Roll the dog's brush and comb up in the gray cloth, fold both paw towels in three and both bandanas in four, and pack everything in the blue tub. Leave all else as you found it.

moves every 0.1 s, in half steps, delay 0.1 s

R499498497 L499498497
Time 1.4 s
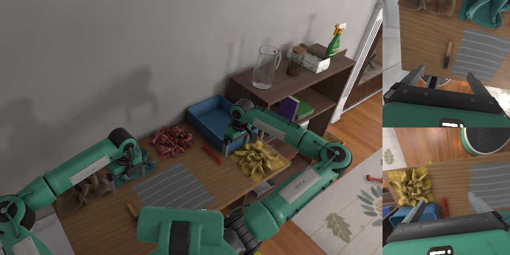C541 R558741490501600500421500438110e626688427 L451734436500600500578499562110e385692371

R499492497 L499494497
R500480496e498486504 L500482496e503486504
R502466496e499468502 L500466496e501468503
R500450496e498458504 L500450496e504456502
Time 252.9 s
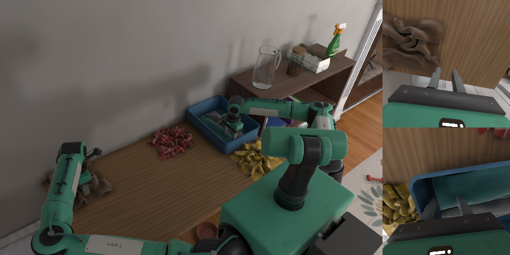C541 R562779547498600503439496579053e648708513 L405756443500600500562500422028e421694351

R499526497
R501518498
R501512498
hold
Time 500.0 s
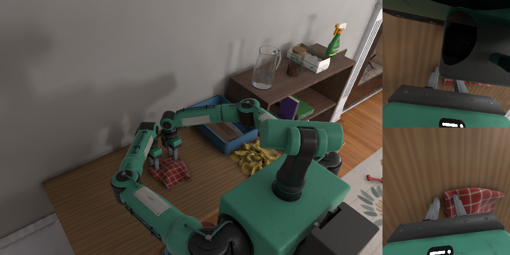C541 R490789522510599488561484423035e572707513 L467788504510599488561485423034e455718419

R503506499
R504506497500500500496 L502506496498500499496
L505506496
R505506494498500499493 L505506494498500499496
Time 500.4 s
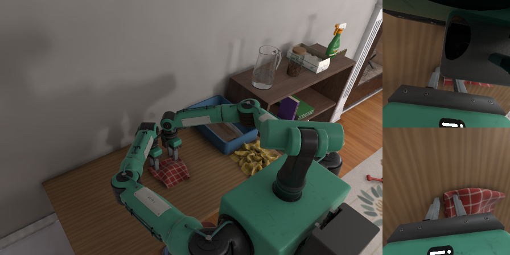C541 R490790522510599488561485423033e572708513 L467789504509599488562485423030e455719419

R505506494
R506506492500500500495 L506506492500500500496
R507504490 L507504490
R507504490499500497494 L507504490499500497495
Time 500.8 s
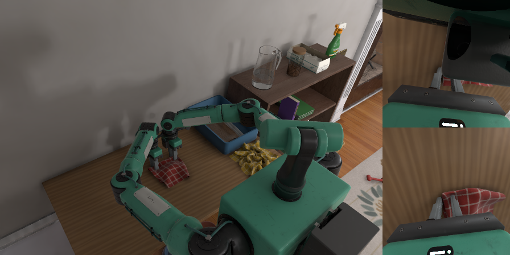C541 R490790522510599488561485423022e573708513 L467789504509599488562485423022e454719418

R507504490 L507504490
R506502492498500499496 L506504492498500499493
R506502492 L507504490
R506502492500500500496 L507504490498500499497
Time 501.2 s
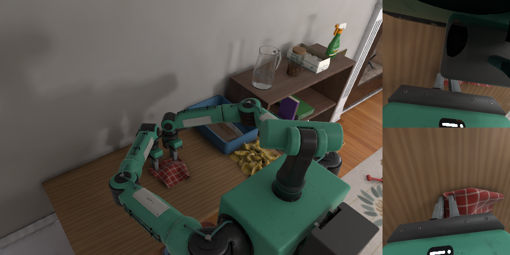C541 R491790521510599488561485422013e574708514 L468789503509599489562485423012e454719418

R506504492 L505504491
R505504494500500500495 L505502491498500499495
R505504494498500499495 L505504489498500499495
R507506495 L505504491
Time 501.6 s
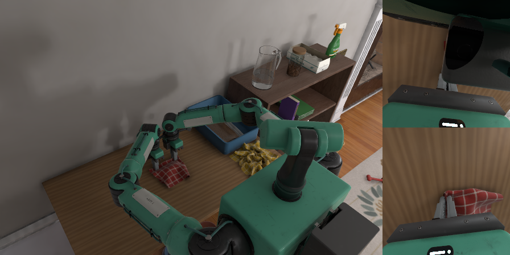C541 R492790519510599488561485423005e575707514 L469789502509599488561485423002e453719417

R507504495
hold
L500506496
R503504499
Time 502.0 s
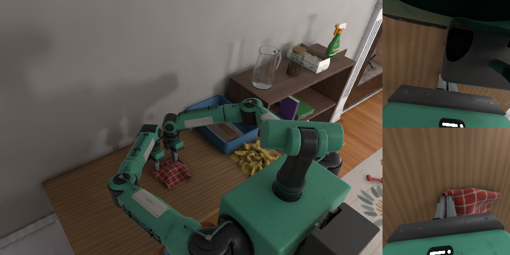C541 R493790519510599487561484423005e575708514 L469789501510599488561485423002e453719416

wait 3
R504500500 L500500496
R504494500 L500494496
R504484497502500501500 L500484496
R504474497 L502474496500502500500
R505470496 L505468496
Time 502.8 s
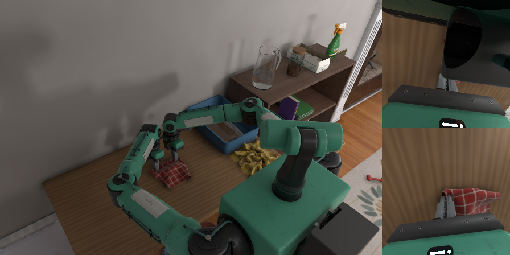C541 R493789519510599488561484423002e576707515 L469788501510599488561484423002e452719416

R505470494 L504468493
R504470493 L504470493
R504470493 L504472493
R506472492 L505472491
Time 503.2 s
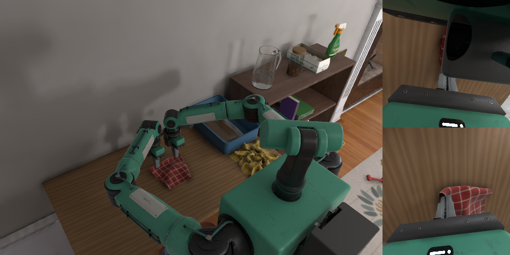C541 R494783518510599488561485422002e578704516 L470782500510599488561484422002e451716415

R507474490 L507472490
R506480492 L506478492
R505486496 L505486496
R502492496
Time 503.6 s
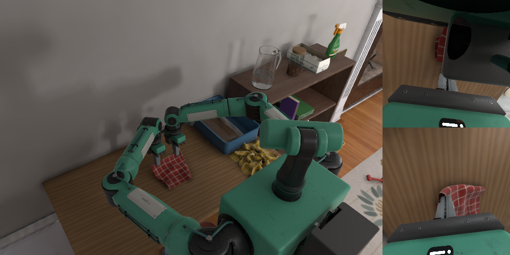C541 R495778517510599488561485422002e580701517 L471777499510599488561484422002e449714414

hold
L500498496
hold
hold
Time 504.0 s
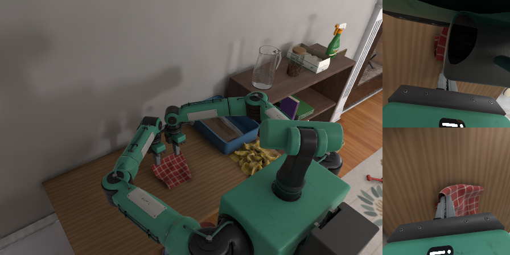C541 R495777516510599488561484422002e580701517 L471776499510599487561484422002e449714414

L501498498
hold
R500502500 L500504500
R500508500498500499500e485502494 L499510502498500499500
R497516501496500498500e480510492 L498516504496498498500
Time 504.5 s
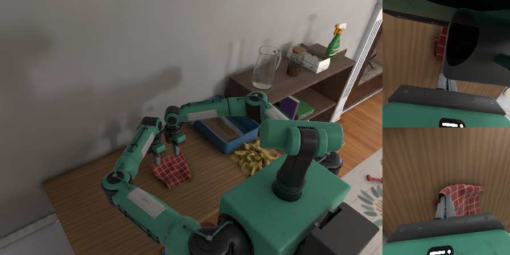C541 R495778517510599488561484423002e580701517 L471777499510599487561484422002e449714414

R495522504497500496500 L497520505497498496500
R495526506496500495500 L497524505497500496500
R495524506495500497500 L495524506496500495500
R495522506493500496500 L495522506493500496500
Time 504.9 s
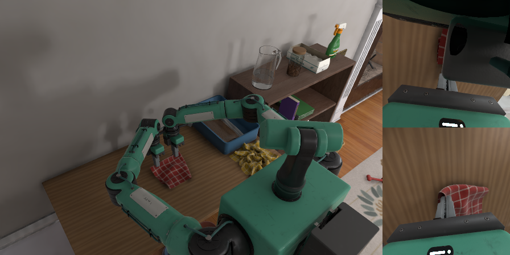C541 R493783518513598484561480423002e576703515 L470782500513598485561480423002e452716416

R495520506492500494500 L496520507492500494500
R496514503492500494500 L497514505492500494500
R497508501496500495500 L497508501
R500502500 L499502497498500499500
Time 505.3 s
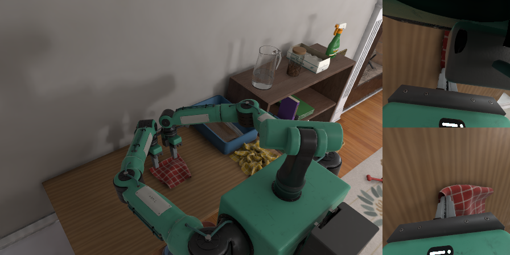C541 R492787519516596479560473424002e571708512 L469786502517596479560473425002e457719420

hold
L501498498
hold
hold
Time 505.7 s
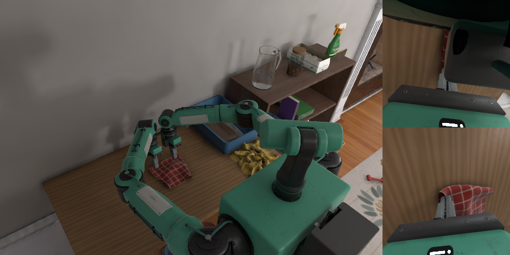C541 R492787519517596479560473425002e570708512 L469786502517596479560473425002e458719421

R501498498500500500512 L502498496500500500512
hold
hold
hold
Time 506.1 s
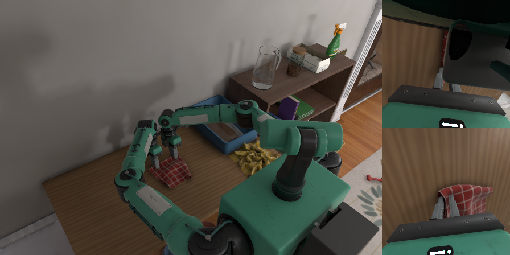C541 R492787519517596479560473425014e570708512 L469786502517596479560472425014e458719421

L501498498
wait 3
R499496502 L496496503
R494492508502500501500 L492492507502500501500
R491486513503500504500 L490486511503500504500
R491480513503500504507 L490480511504500505508
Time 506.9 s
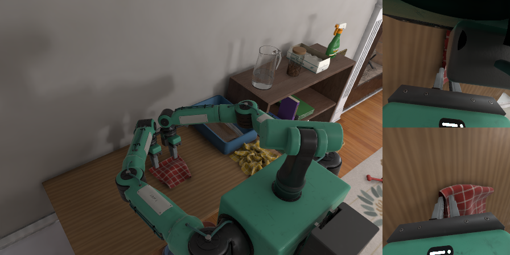C541 R491787520517596479560473425014e570708511 L468786503517596479560473425014e459719422

R495470511506498505500 L491470504506496505500e493478501
R499462506509492509511 L489464495509492509515
R504454505511490510500e522468514 L484458483510490512500
R505456503511486510500e520470513 L485456477511488510500
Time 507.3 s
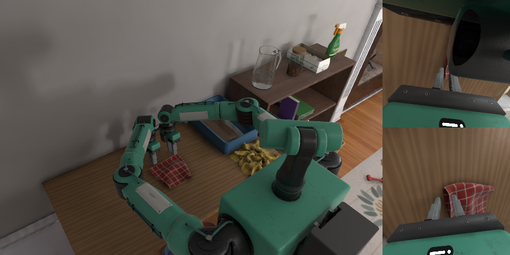C541 R490782523514597482562477425029e571705513 L466781505514597482562477425014e456714421

R501466503507478508500e511480505 L486466470508480506500
R500480500504470506500e502490501 L490480468504474505500
R498486499503466504500 L493486465503470504500
R499490497503464504500 L498490461503468504500
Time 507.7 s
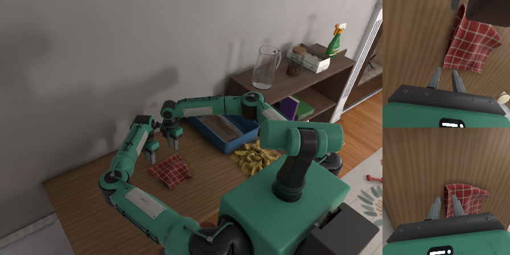C541 R490774524509599490575487435029e575699515 L462774499509599490574487434029e446711412

R496492494503464504500 L500492457503468504500
R496490495503464504500 L502490456503468504500
R494492495503464504500 L506490454501468503500
R495492493502464505505 L506492454501468503505
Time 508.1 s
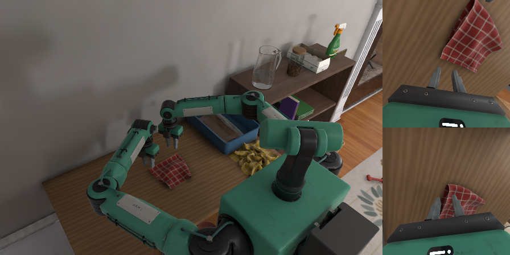C541 R489773524508599494590490457029e575699515 L462772491507600495588491453029e439711402

R493494492502464505500 L507494456501468503500
R492496494503464504500e489496495 L509496460504468502500
R489498490503464504500 L514498464504468502500e483498471
R489496490503464504500 L516498470501468503500e489498481
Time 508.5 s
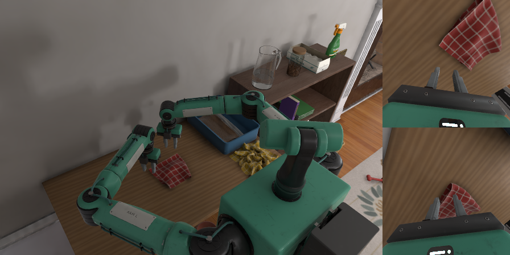C541 R487772522506600497598493482034e574698515 L464771482506600498597494475034e434712394

R487496486501464503500 L518498473499466502500
R485498486502466501500 L523500478500464500500
R479500480503466499500 L526500480501464498500
R474502476503466499500 L528500481501464498500
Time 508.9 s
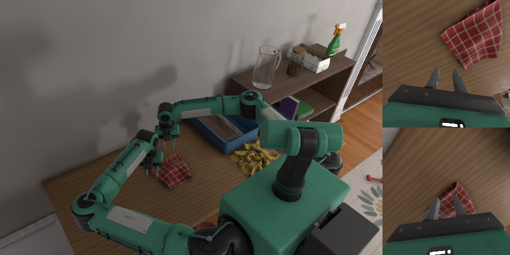C541 R484772520505600500600495508034e572698514 L467771476505600500600495500034e432712389

R469502468500466500500 L529502483501464498500
R467502467500466500500 L531502487501464498500
R465504467501466498500 L532504490501464498500
R466504465501466498500e456502471 L529504492498464499500
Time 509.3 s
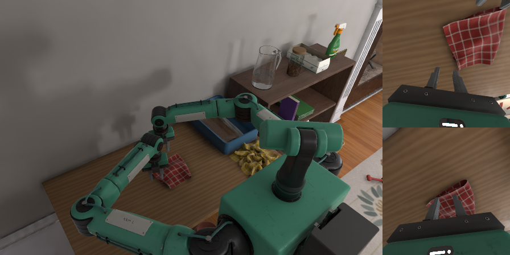C541 R477772514506600502594494533034e566699510 L473772473505600502596494526034e431714388

R468504466502466501500 L524504497498464499500
R470504467502466501500 L521504502501464498500
R472508467500476500500 L520508506501472498500e506506510
R474510467501486498500 L519510507501482498500
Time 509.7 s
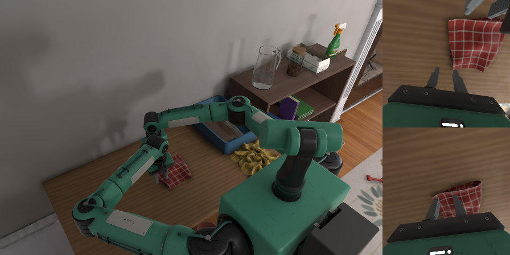C541 R470774507506600504583493555034e558699505 L478773473505600504586493551034e432717388

R480514465 L517514511500488500500
R482516466500496500500 L514518512500490500500
R487512473500496500500 L511514510500492500500
R492508480 L508508506
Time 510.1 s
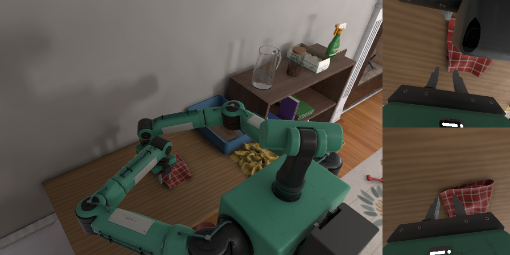C541 R465777500506600504579492561034e553702500 L481776475506600504580493560034e434718391

L505502503500498500500
hold
hold
R503498499
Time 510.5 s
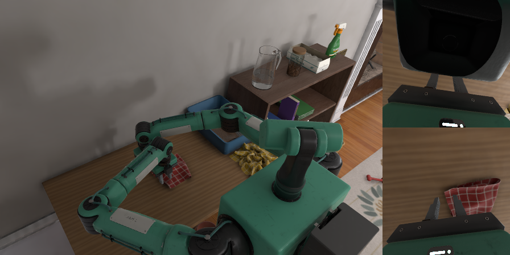C541 R464778498507600505578492562034e551703498 L482778476506600504578493562034e435719392

hold
hold
R504498500 L503498499
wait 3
R505506498 L505506503501500498500
R510516498 L506514505504500497504
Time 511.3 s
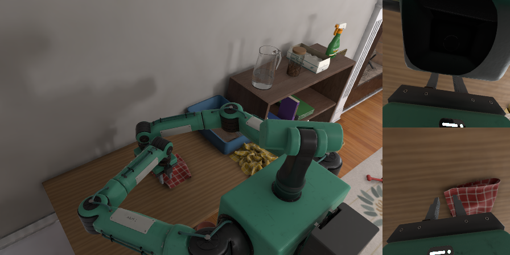C541 R464778498506600505578492562034e551703498 L482778476506600504578493562034e435719392

R512528499502500501500 L506524505505500496500
R511532501 L506530505505500494500
R507532499e498516495 L505532503
R504526500e495514493 L502526501
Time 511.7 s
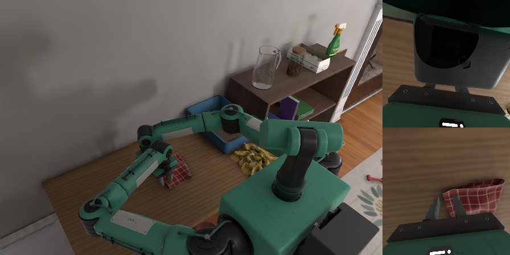C541 R465784498506600505578492562034e552706499 L483783478509599507578488561038e435723391

R503516499e495512493 L503518499
R503508499e496510494 L503508499
R503502499e494506495 L503502499
hold
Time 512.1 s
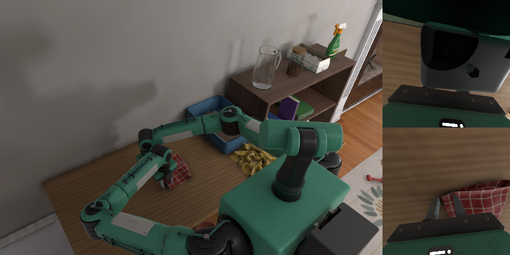C541 R466788498506600505578492562034e552708498 L483787478510599508578488561038e436725391

hold
hold
hold
R503500499 L503502499
R503504499 L503504499
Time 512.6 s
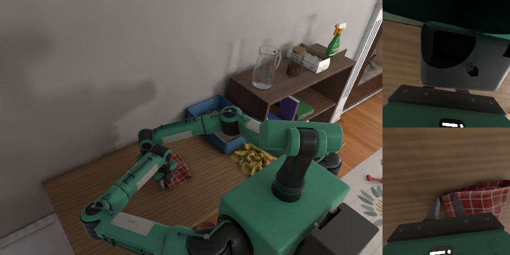C541 R466788498506600505578492562034e552707498 L483787478510599508578488561038e436725391

R503506499 L503506499
R503506499 L502506501
R503504499 L503506499
R503504499 L504506500
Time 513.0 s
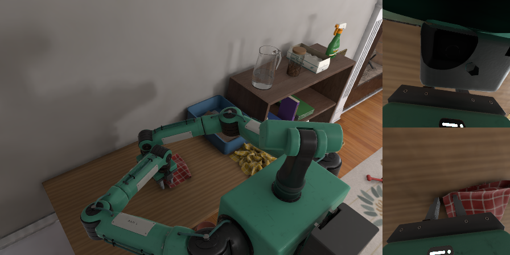C541 R466790498506600505578492562034e552708498 L483789478510599508578488561038e436726391

R503506499
R503508499 L504506500500500500496
hold
R503506499500500500496 L508506502501500498496
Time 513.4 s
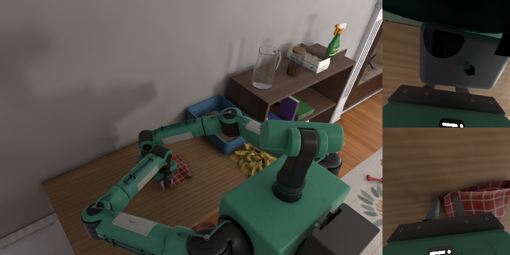C541 R466790498506600505578492562034e552709498 L483789478509599508578488561034e436726391

R504506500
R507506504500500500496 L509506505501500498495
R509506505 L511504505
R511504505501500498494 L511504505501500498495
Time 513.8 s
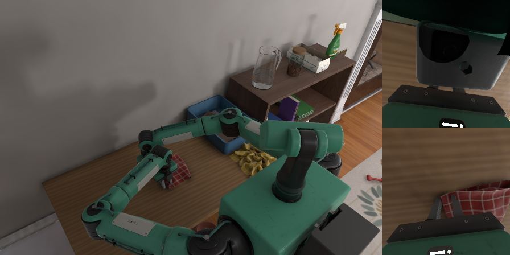C541 R466790498505600505578493562026e552709498 L483789478509599508578488561027e437726392

R511504505501500498496 L512504506
R511506505501500498497 L511502505501500498494
R510506507 L511502505
R512504508501500498494 L507502504501500498496
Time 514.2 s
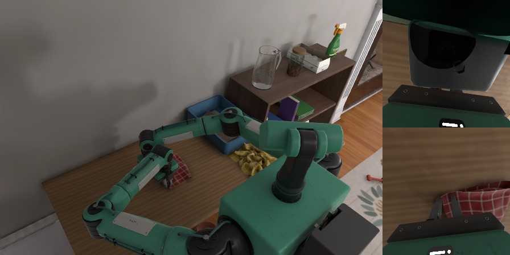C541 R466790498505600504578493562019e553709499 L484789479509599507578488561017e437726393

R512504508 L507504504
R509506505502500501494 L507504504500500500493
R511504505502500501494 L511504505500500500494
R512506506 L509506505
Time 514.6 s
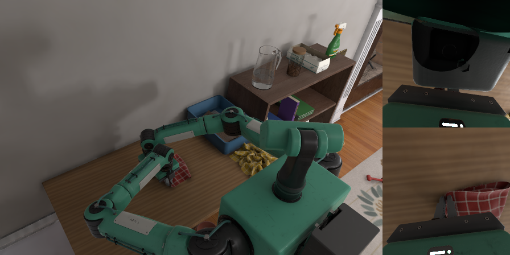C541 R468790499506600505578493562007e554709500 L486789480510599508578487561006e438726393

L507504504
R507504504
L504506500
hold
